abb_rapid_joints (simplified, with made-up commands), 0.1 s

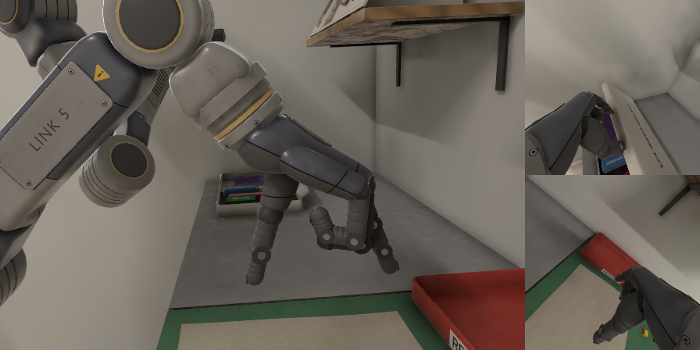R joints -27 16 32 117 -4 -93 -8, 462 -198 112, 0 0 -100, 100 1 0, 72, tips 15 -12 123, 15 106 124, 6 44 74, -10 40 66, -21 39 60. L joints -28 31 77 126 -23 -79 34, 396 463 176, 59 0 -81, 1 -100 0, 37, tips 15 -12 124, 15 -81 125, 7 -46 63, -10 -43 55, -22 -42 50. Torso joints 604. Base. Camera 396 -544 274, 5 97 -22, 100 -6 -5
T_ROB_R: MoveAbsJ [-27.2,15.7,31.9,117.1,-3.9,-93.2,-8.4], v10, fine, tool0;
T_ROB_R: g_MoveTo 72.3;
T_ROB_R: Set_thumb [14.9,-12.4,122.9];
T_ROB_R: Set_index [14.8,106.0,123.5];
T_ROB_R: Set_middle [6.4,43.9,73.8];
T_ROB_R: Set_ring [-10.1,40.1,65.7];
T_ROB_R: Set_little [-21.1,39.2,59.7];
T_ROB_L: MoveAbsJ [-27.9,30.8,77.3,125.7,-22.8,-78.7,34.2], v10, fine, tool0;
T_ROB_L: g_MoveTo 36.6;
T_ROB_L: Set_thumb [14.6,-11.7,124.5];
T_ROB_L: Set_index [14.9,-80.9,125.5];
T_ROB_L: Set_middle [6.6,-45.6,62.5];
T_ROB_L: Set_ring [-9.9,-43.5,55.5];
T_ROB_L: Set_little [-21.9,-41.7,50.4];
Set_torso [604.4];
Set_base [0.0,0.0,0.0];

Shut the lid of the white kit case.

T_ROB_R: MoveAbsJ [-27.2,15.8,31.9,117.1,-3.9,-93.2,-8.4], v10, fine, tool0;
T_ROB_R: g_MoveTo 72.0;
T_ROB_R: Set_thumb [15.1,-11.7,123.2];
T_ROB_R: Set_index [14.8,106.0,123.7];
T_ROB_R: Set_middle [6.3,43.9,73.9];
T_ROB_R: Set_ring [-10.1,40.0,65.7];
T_ROB_R: Set_little [-20.8,39.2,59.9];
T_ROB_L: MoveAbsJ [-38.7,21.7,89.1,126.5,-19.1,-77.5,36.9], v500, fine, tool0;
T_ROB_L: g_MoveTo 21.2;
T_ROB_L: Set_thumb [15.1,-28.4,122.6];
T_ROB_L: Set_index [17.2,-62.1,123.4];
T_ROB_L: Set_middle [6.6,-45.6,62.4];
T_ROB_L: Set_ring [-10.3,-42.9,55.6];
T_ROB_L: Set_little [-21.5,-41.7,50.3];
